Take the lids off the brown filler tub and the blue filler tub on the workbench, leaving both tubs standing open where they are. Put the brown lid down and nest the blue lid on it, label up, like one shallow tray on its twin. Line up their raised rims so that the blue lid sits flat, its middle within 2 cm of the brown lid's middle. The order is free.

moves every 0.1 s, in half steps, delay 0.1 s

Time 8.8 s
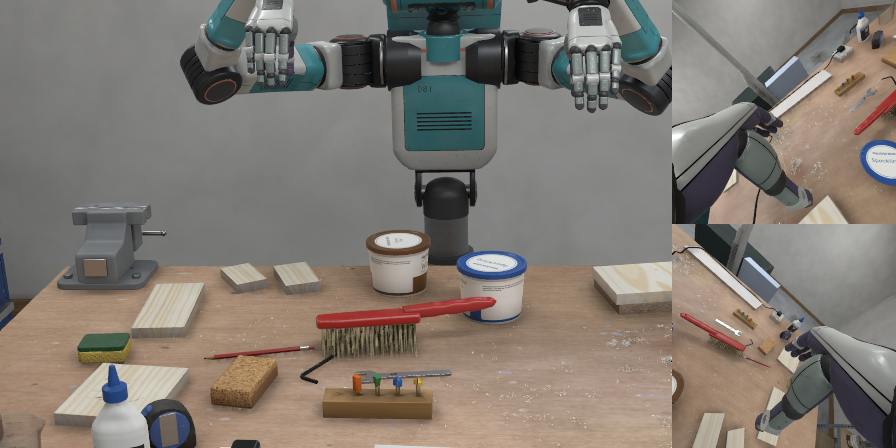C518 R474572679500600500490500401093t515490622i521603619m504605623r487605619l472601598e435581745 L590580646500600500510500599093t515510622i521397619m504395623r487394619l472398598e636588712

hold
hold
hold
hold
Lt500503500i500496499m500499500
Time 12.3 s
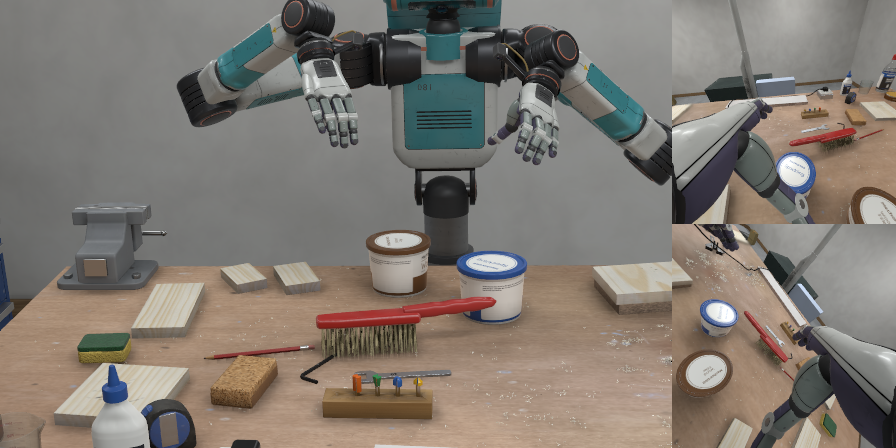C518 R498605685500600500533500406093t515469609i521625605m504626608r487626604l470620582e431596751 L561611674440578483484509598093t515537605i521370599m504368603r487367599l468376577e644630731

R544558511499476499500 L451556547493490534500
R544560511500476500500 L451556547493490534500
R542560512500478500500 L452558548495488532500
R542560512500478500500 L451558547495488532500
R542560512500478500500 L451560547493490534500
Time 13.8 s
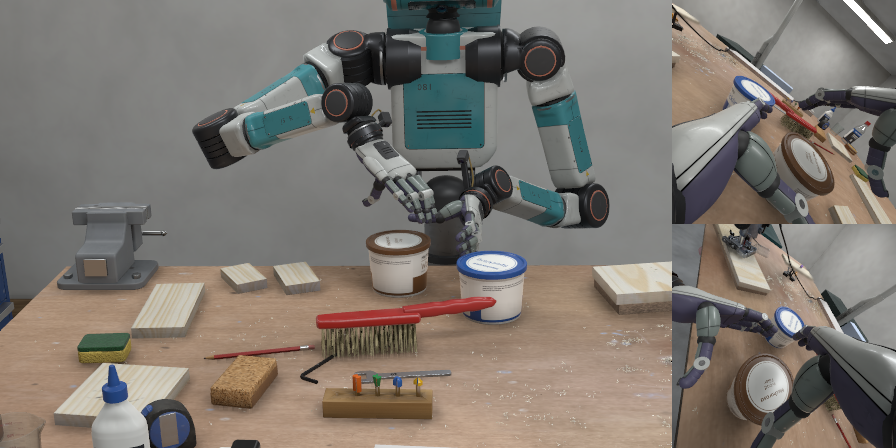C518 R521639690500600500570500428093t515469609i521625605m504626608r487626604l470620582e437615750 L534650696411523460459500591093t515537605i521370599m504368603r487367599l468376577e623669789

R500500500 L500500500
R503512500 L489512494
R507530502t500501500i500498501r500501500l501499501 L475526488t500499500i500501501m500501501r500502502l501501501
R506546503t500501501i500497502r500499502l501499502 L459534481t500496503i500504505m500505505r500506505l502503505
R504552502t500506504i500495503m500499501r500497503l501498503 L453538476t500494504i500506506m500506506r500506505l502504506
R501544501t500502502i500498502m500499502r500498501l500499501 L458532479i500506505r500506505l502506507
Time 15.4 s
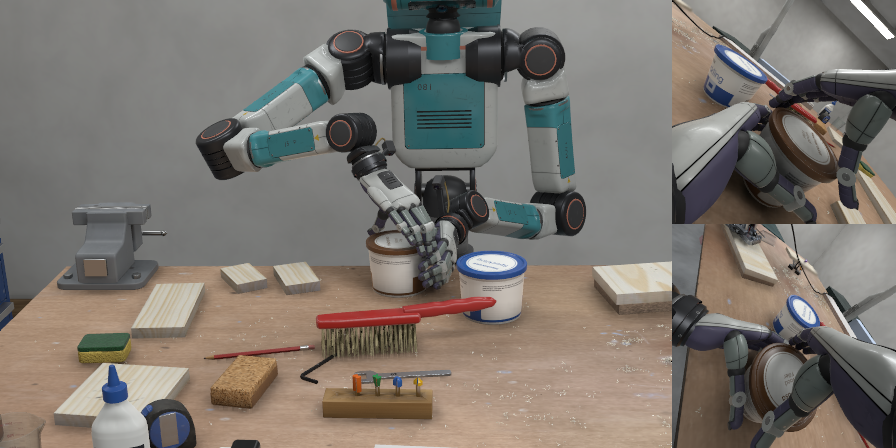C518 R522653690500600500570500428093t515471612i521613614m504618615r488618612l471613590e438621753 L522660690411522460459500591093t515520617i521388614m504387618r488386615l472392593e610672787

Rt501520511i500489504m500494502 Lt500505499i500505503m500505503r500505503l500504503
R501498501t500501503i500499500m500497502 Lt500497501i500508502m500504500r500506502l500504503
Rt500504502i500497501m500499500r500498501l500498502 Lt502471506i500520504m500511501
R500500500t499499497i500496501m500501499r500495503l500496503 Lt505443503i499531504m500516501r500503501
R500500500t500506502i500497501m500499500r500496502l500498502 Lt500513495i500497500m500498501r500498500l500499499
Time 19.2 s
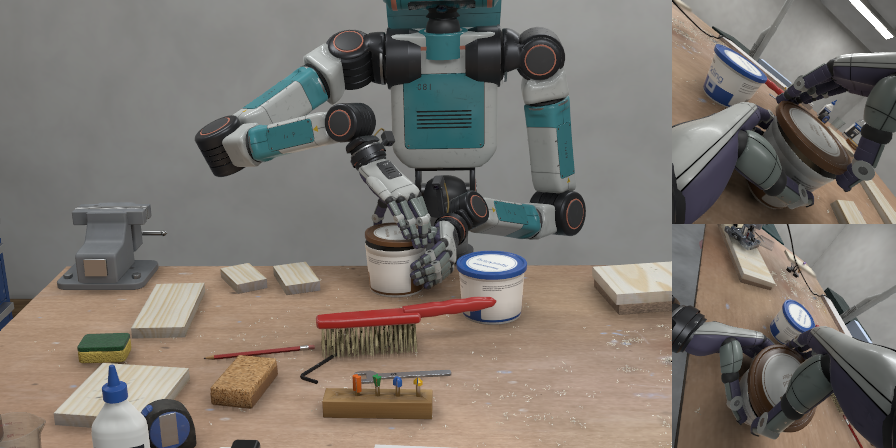C518 R522648691500600500570500428093t518485621i522607617m503609621r487609618l472600599e438619752 L522660690411522460459500591093t516510623i521398619m504400623r488402619l472404602e609672787

Rt494546500m502482502 Lt500438491i499527503m500522499r500508501
R500494500 Lt499473502i500511502m500509500r500503501
R500486500t494548499i498468505m502481502r503486504 Lt500501500i500499500m500499500r500499500
R501476501 Ll500499500
R501470499t495550499i498467505m502480502 L501498501i500500499r500499500
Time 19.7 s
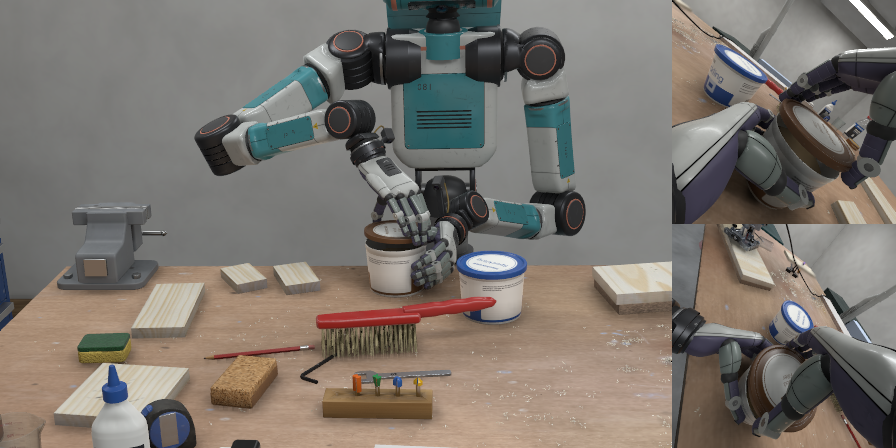C518 R522645691500600500570500428093t516485621i522607617m503609620r488610618l472600599e438618751 L522660690411523460459500591093t516513622i521396618m504398623r488401619l472404601e609672787

R489466488 L510492507t500499500i500500499m500499500l500499499
R474470472t496552498i497466505m502479502r502484505 L522484512t500500499i500498498m500498500r500497500l500498499
R456478454 L539474518t500505496i500493496m500493498r500493499l500496497
R439488439t497554498i497464505m502478503 L552466525t500508495i500488494m500487494r500487495l501491494
R432496432t497555497m502477502r502483505 L550466524t502511495i500486492m500485492r500485492l500487491e555488508
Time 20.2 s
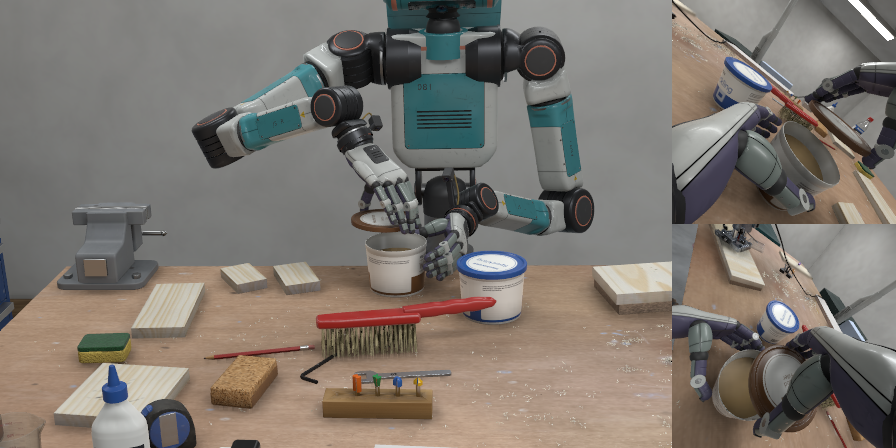C518 R513639681500600500570500428093t515485621i522607617m504609621r488610618l472600599e436614750 L530655693411523460459500591093t516517619i521390614m504391620r488393618l472399598e618671790

R431504430 L538474519t498511495i500486491m500487491r500486491l499485488e545488504
R435526432t497557496i497462504m503476502r502482505 L521484510t498510492i500487490m500489491r500488491l497486487
R442548439 Lt498510491i500489490m500489490r500488491l497489487
R456570456t497559495i497461504m502475502r502481505e506516500 Lt500509492m500490491r500490492l498494492
R471586472 L500500500t504507493i500497497r500492493l499495493
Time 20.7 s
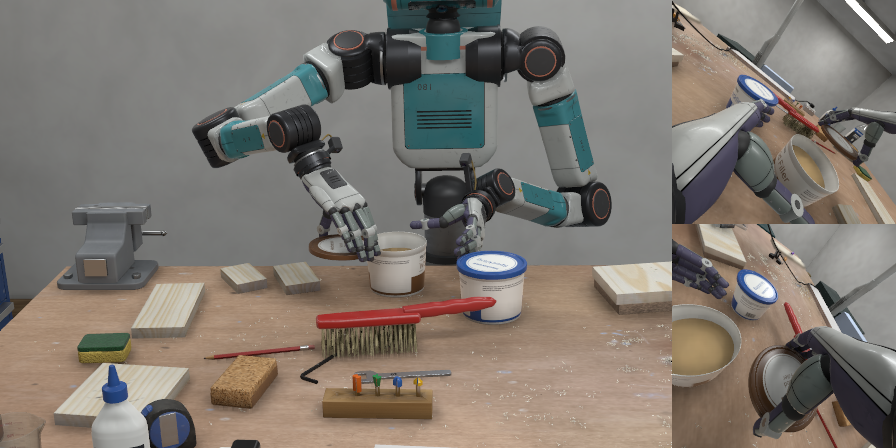C518 R496648664500600500570500428093t515485621i522607617m504609621r488610618l472600599e437615749 L535651696411523460459500591093t514534608i521370600m504371605r488372604l469379580e624669790

R485588487t498560495i497460504m502474502 Ll500498498
R496580496 Ll500499499
R501562501i497462504m502477502r502484504 Ll500499499
R500544503
R497526500
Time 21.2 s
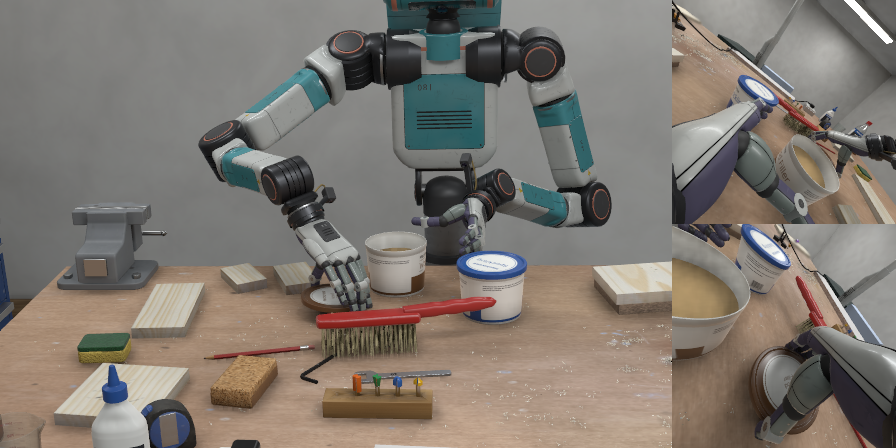C518 R494668662500600500570500428093t513484619i522605618m504608621r488608618l472600599e440622751 L535651696411523460459500591093t515537605i522369599m504368603r488367599l468376577e624669790

R499514501t499556499i498469504m502480502r502487504
R500504500t499522504i499487503m501492501r501495502
R501502501t500500499i499500500m500501500r500501500
Rt500499499i499500500l500501499
R501502501t499499499i500499500m500499500r500499500
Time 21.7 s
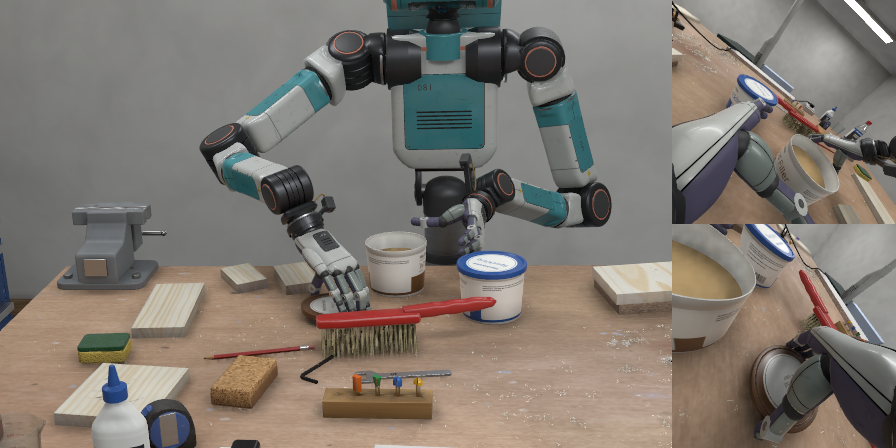C518 R494670663500600500570500428093t514482619i522608617m504610621r488611617l472600599e440623752 L535651696411522460459500591093t515537605i522369599m504368603r488367599l468376576e624669790

Rt499500499i500499500m500500499r500500499l500502499
Rt499499499i500501499m500502498r500502498l500503498
Rt502495497i499506495m500506496r500505496l500507495
Rt500492496i499511492m500509494r500509494l499511492
Rt500491494i499511491m500509493r500510493l499511492
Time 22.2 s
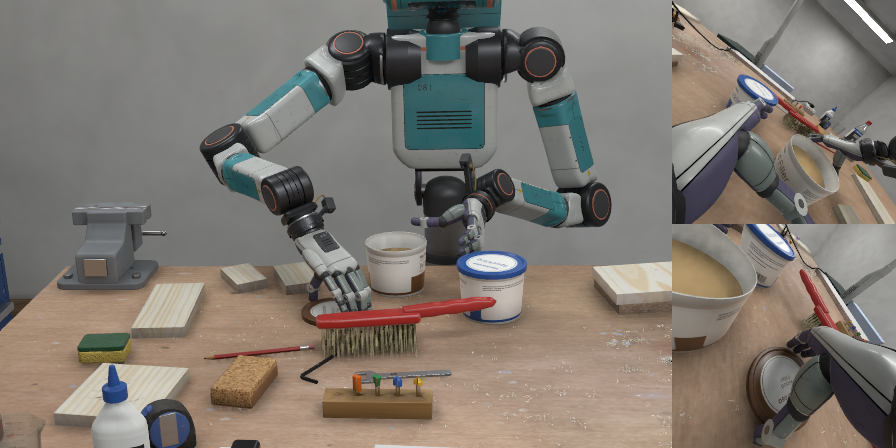C518 R494671663500600500570500428093t514477616i522614612m504616616r487616613l472608593e440623752 L535651696411522460459500591093t515537605i522369599m504368603r488367599l468376576e624669790

Rt501495497i500507495l499508493
Ri500502499r500503498
R501498501
Rl500501499
R500496503 L500498503
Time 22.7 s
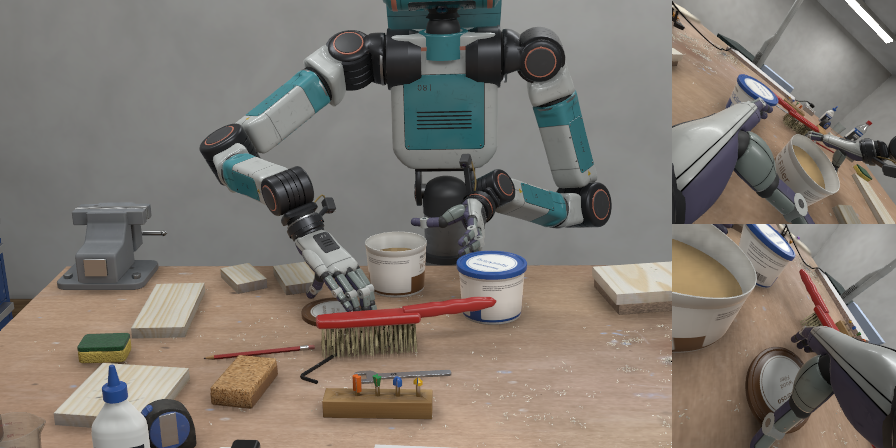C518 R494671663500600500570500428093t515472613i521620608m503622611r487623608l471616586e440623752 L535651696411522460459500591093t515537605i522369599m504368603r488367599l468376576e624669790

R500498500
L501500499
R501492499t500498496i500503497m501503498r500503497l499502497 L507498502
R503468500t500497496i500504496m501504497r500504497l499503496 L517494509500498500500
R503442500t500497497i500503497 L531490515
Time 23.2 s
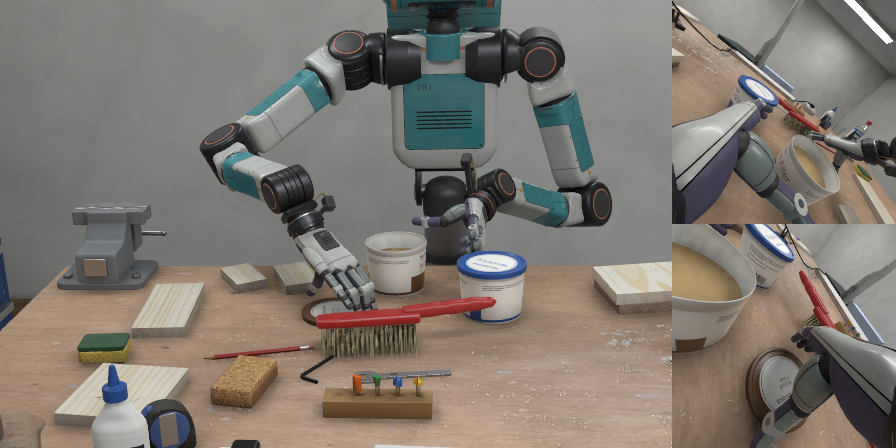C518 R494668663500600500570500428093t514470610i521623606m504624610r487625606l470618584e440622751 L537651696412523459458500591093t515537605i522369599m504368603r488367599l468376576e625669791

R503420500500498500500m500502499r500501499l500501499 L543488520500496500500
R511408503500496500500l500500501 L553486518500494500500
R528402501500494500500e503460475 L563484512500494500500e550476524
R551412498500494500500l500501500 L571486496500494500500e558472511
R578434495500494500500 L570490478500494500500e552474497
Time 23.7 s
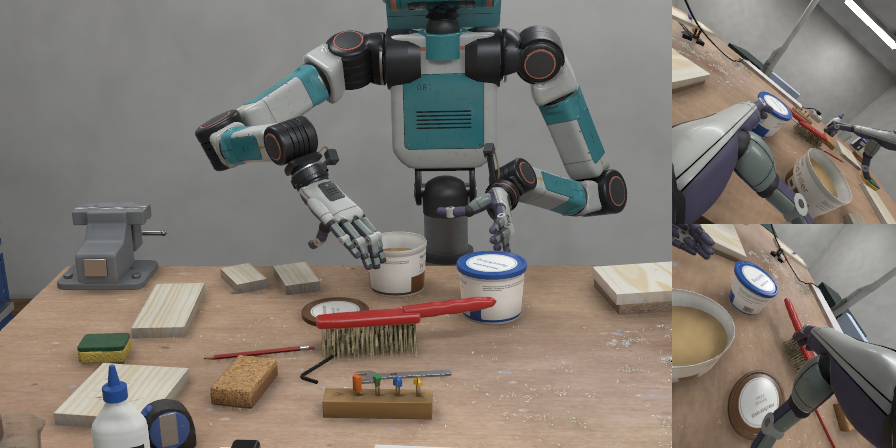C518 R500644662500600499572499431093t515469609i521624605m504626609r487626605l470619583e440613745 L553647699414523455454500589093t515537605i522369599m504368603r488367599l468376576e637663797

R595460495501492501500 L562496461500494500500e540480484
R603480496500492500500 L551498446499492501500e526486470
R608492494500494500500 L543502437500492500500
R608496494501494499500 L534504434500492500500
R608500494500492500500 L531506431500492500500
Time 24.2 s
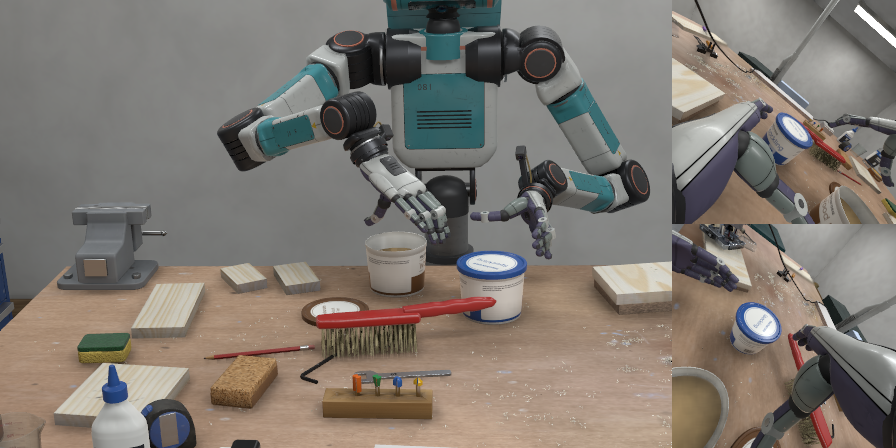C518 R529638660500600500577500436093t515469609i521624605m504626609r487626605l470620583e456612731 L566647683417522449448500585093t515537605i522369599m504368603r488367599l468376576e644660789

R606500496499492499500 L526508434500494500500
R603502496499494499500 L523508440500494500500
R595502495500494500500 L518508450500494500500e495498466
R578504498 L512510461e496498473
R554510499499498499500 L505510473e493502481
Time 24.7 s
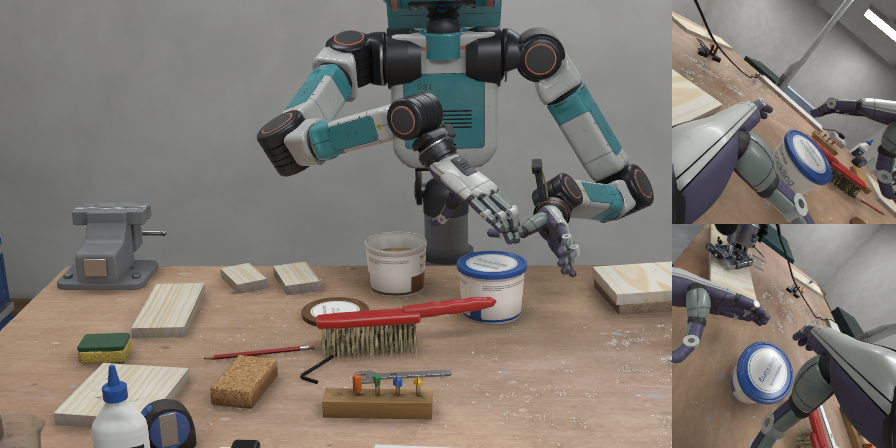C518 R555639658500600500580501441093t515469609i521624605m504626609r487626605l470620583e475612722 L572650668419522446444500583093t515537605i522369599m504368603r488367599l468376576e643659779

R531512501499498499500 L499508484500498500500e492504488
R511506500
hold
L499498501
hold
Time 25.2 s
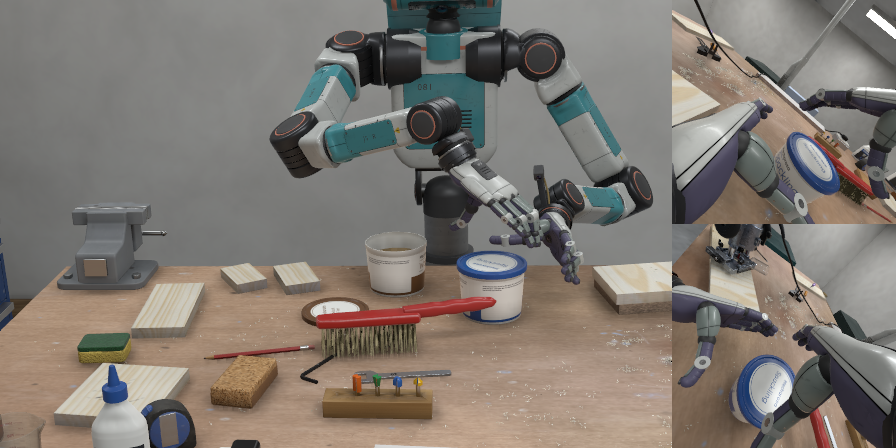C518 R559640658500600500581500441093t515469609i521624605m504626609r487626605l470620583e478613721 L572651666420522445443500582093t515537605i522369599m504368603r488367599l468376576e642660777

hold
hold
hold
R501498501 L500498503
R499500499
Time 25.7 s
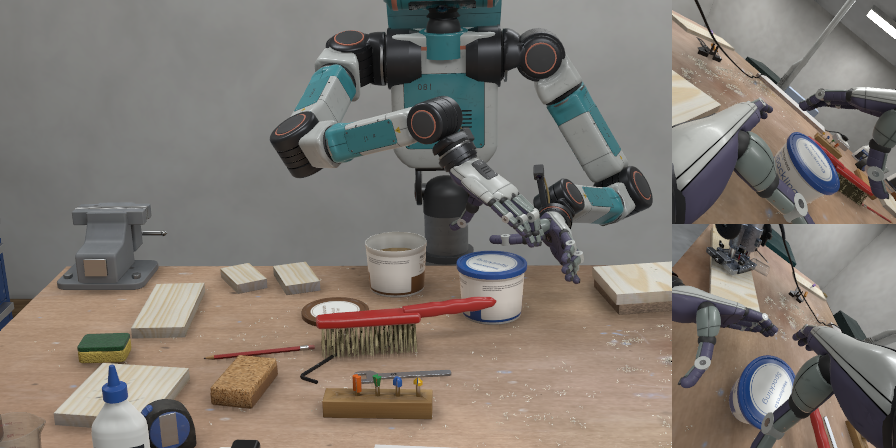C518 R560640658500600500581500441093t515469609i521624605m504626609r487626605l470620583e478613721 L572651666420522445443500582093t515537605i522369599m504368603r488367599l468376576e642660777

hold
R499498501
R499500501 L499500499
R500512500 L486508491
R503528500t500501500m500498501r500499501l500499501 L474518481t500499500i500501501m500501501r500501501l500501502
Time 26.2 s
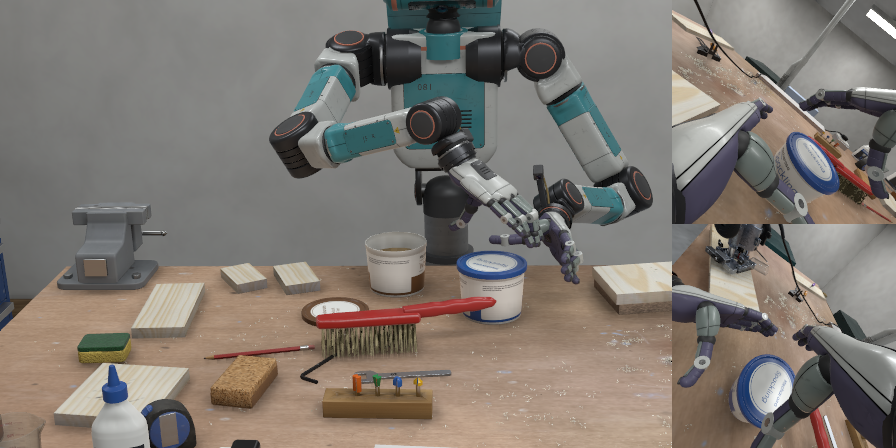C518 R559641658500600500581500441093t515469609i521624604m504626609r487626605l470620583e478613721 L570652665419522445444500583093t515537605i522369599m504368603r488367599l468376576e641661777

R501540501t500501501m500499501 L461528471t500496503i500505504m500505504r500505505l501503505
R500544500t500507505i500497502m500497502r500497502l501498502 L451534466t500495504i500506506m500506506r500506506l502504506
R499538499t500502501i500499501 L457530472t501494504r500506505l502504505
R500528500t500504502i500499501 L471520481t500495503i500505504m500505504r500506505l502504505
R501514501t501513507i500494504m500494503 L486510491t500496504i500505504m500505504r500505504l501504504
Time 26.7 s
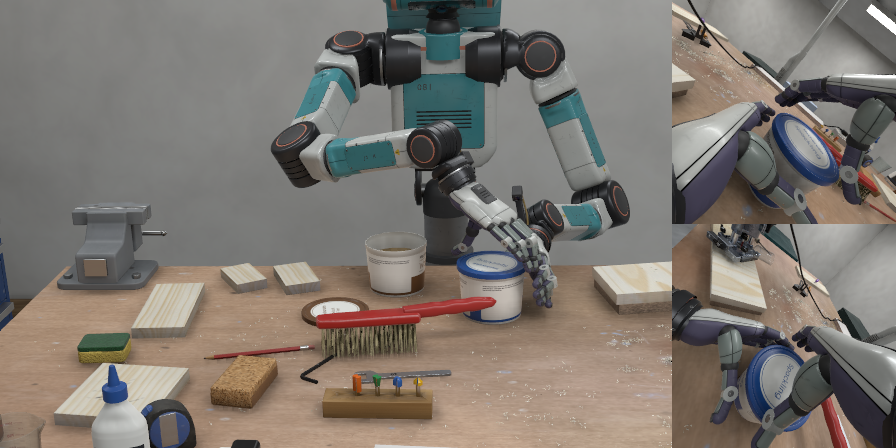C518 R559652658500600500581500441093t515472611i521623606m504623611r487623607l470618585e478618723 L560659657420522445443500583093t515530610i521376605m504375609r488375606l470381584e628666771

R500504503t500499500i500499501m500500501l500501500 Li500503502m500501501
Rl500500501 L500500500t501488507i500507504m500504502
Rt500497498i500502499m500501500l500501499 L501500499t500500501i500502502m500502502r500501501
Ri500497503m500495503r500497503l501498502 Lt500497502i500504504m500506505r500505503l501502503
Ri500493506m500494504r500493505l501495505 Lt500503500i500506505m500507506r500508506l501505506
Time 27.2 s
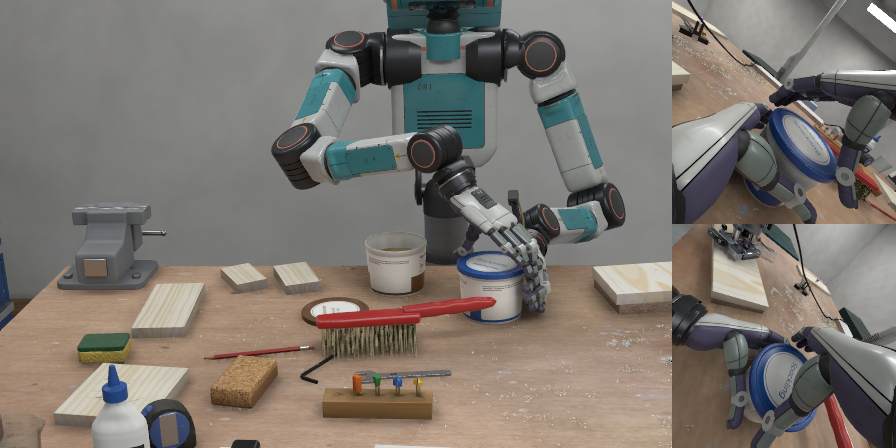C518 R559653658500600500581500441093t515471611i521620608m504621613r487622608l470618585e478619723 L559660657420522445443500582093t515525615i521382610m504380614r488380610l471384587e627666771

Ri500495504m500495504r500496503l501496504 Lt500504497i500509506m500510506r499510507l501508507
Ri500495503m500496503r500496503l501497503 Lm500511506r499511507l500509507
R501498501t500507505m500499500r500494504l500495504 L500498503t500502497i500506503m500505503r500506503l500505504
Rt500508506i500496501m500499499r500496503 Li500505503m500504503r500504502l500505504
R501500499t500508505i500497501m500499500 Lt500489506i500506502m500501500r500503501l500505503
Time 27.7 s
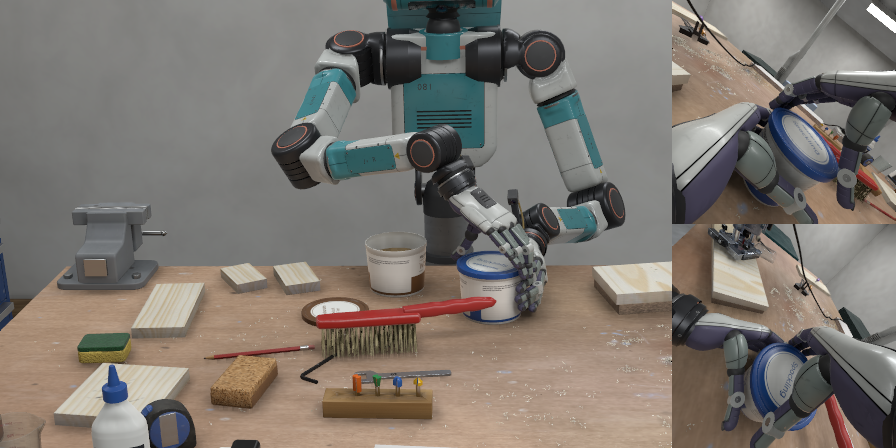C518 R559653658500600500581500441093t515477616i521613613m504615616r487614615l471610592e478619724 L559660657420522445443500582093t515528612i521392617m504392621r487392618l472395596e627666771

Rt500497498i500502499m500501500 Lt501470513i499517504m500508501
Rt500502500i500502499l500500501 Lt504446511i499528504m500515501r500502501
Rt501526507i500490504m500494502 Lt507438502i499532503m500517501
Rt503550506i499477506m500486503 Lt500508498i500498500m500495500r500499500l500499500
Rt504552503i499477505m500485503r500497502l500497502e496492498 Lt499500498m500494500
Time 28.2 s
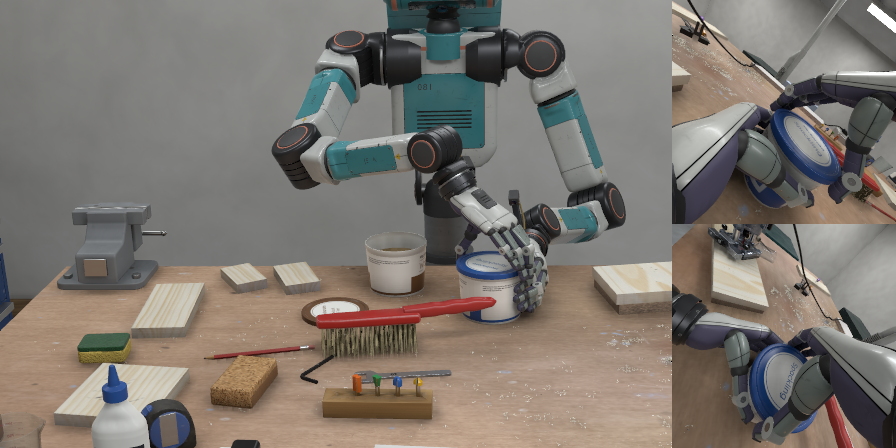C518 R559652658500600500581500441093t515486619i521609614m504612618r487614615l471609593e478619723 L559660657420522445443500582093t516510623i521395618m504397622r487395619l471399598e627666771

Rt502542503i499479505m500489503r500496503l500496503 Li501500501
Rt501533504i499484505m500490503r500496502
Ri499482505r500492503 Lt499501499i501502501m500501501r500502500l500501500
Rt502555498i499471505m500483502r501491503 Lt500502500i500503501m500506501r500505500l500503502
Rt503563496i500468505m500482503r501491503 Lm500507501
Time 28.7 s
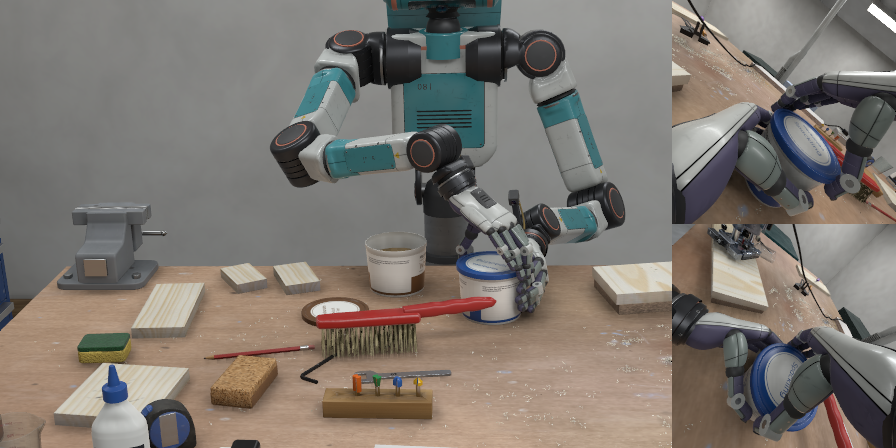C518 R559652658500600500581500441093t517487620i521609615m504610618r487611617l471605596e478618723 L559660657420522445443500582093t515512620i522392617m504395623r487396619l471399599e627666771

Rt502565493i500465505m501480503l500498501 Lm500505500r500505500l500501501
Lt500480503i499512504m500505501r500503500l500502501
Rt500565492r501493502 Lt502453500i499525505m500512501r500507502
Lt504431488i499537504m500521501r500510502
Lt504431487i499538504m500522501r501512502
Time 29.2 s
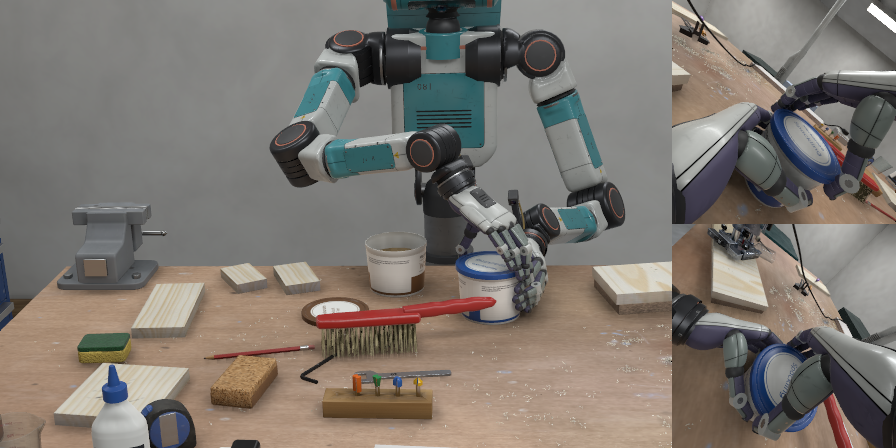C518 R559652658500600500581500441093t517487620i521608615m504610619r487610616l471603597e477618723 L559660657420522445443500582093t515508622i521395618m504398623r487399619l471402601e627666771

Rt500565492r502494502 Lt505429485i500540504m500524500r501512502l500501500
Ll501501501
hold
R503502500 Lt504429484
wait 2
R503500500
R503498500 L496502501
R503496500
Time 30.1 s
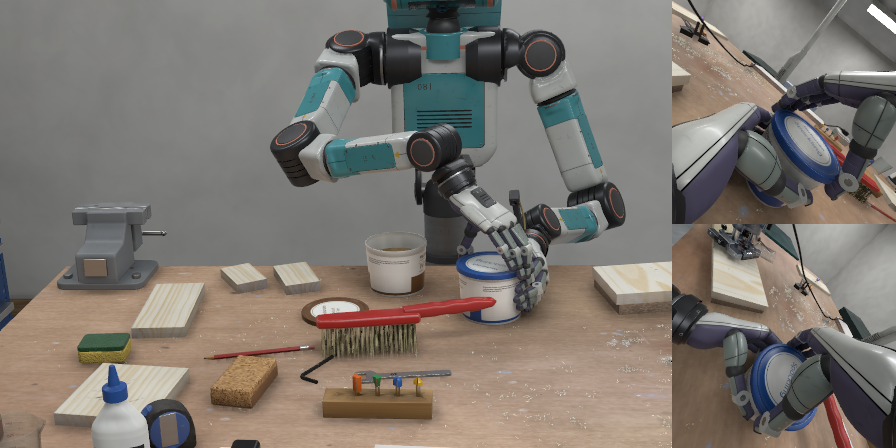C518 R559652658500600500581501441093t516488621i522609615m504611619r488611616l471603597e478617723 L560660657420522445443500582093t515509623i521395619m504398623r487400619l472404601e627666771

R503494500t500564491i499464505 L496504501
R503490500
R503488500
R503486500
R504482502
R506480500 L499502501
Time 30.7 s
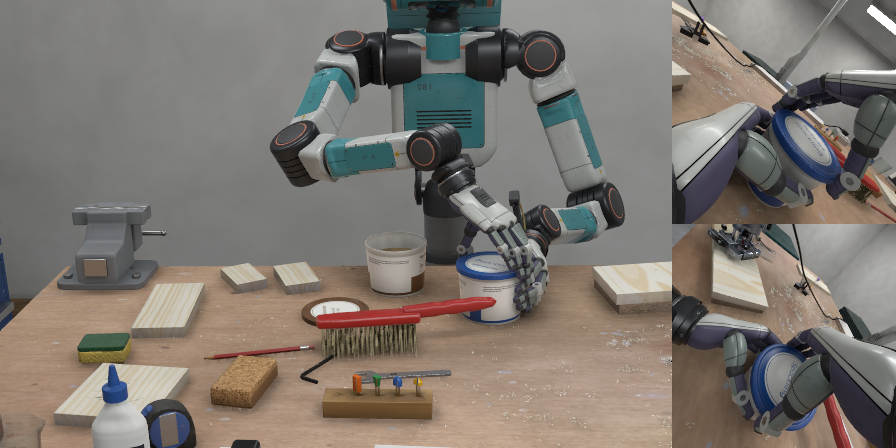C518 R559652658500600501581501441093t515488622i522609615m504611619r488611616l471603597e478617723 L560660657420522445443500582093t516509623i521396619m504398623r488400619l472404601e627666772

R504476499 L497502503
R503474500t500563492i499463505m501478503r502491503
R501484501 L496500501
hold
hold
